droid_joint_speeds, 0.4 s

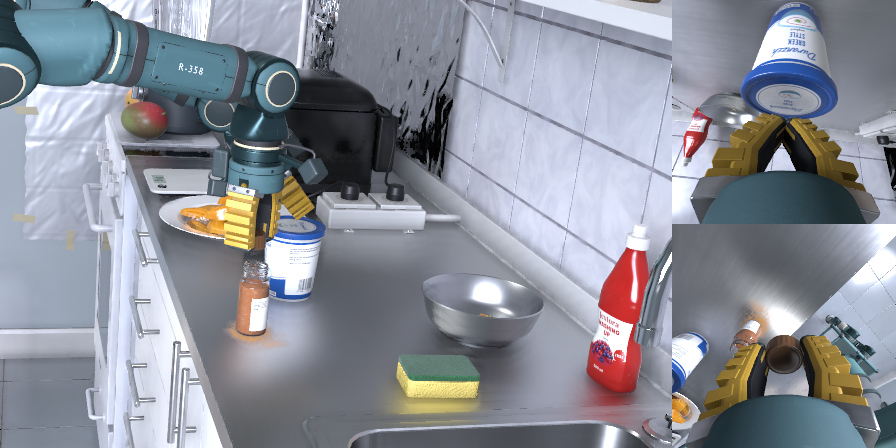R joints -3 61 18 49 -36 79 -119, 714 -93 170, 0 0 -100, -63 -78 0, 34. L joints -6 61 -3 56 -33 26 20, 836 130 143, 64 -4 -76, 6 100 0, 0. Torso joints 178. Camera 427 -1347 585, 29 91 -29, 96 -27 10

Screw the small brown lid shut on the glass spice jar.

[0.00, 0.00, 0.00, -0.01, 0.00, 0.00, 0.00, 0.68, -0.34, -0.46, -0.50, 0.92, 0.26, -0.71, 1.01, 0.58, 0.000]
